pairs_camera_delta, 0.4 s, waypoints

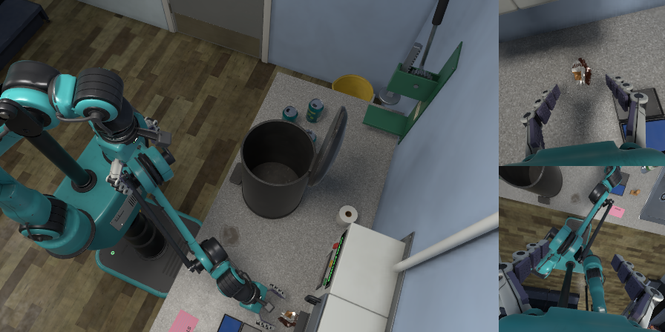R -232 1 794, 0 43 90, -39 83 -40, 116. L 90 483 1215, 57 56 60, -37 83 -42, 91. Camera 1399, 0 -43 -90

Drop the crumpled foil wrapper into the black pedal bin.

R: position x=+0 y=+0 z=+0 rotation rx=-0.1 ry=+0.0 rz=+0.0 | L: position x=+33 y=+31 z=+34
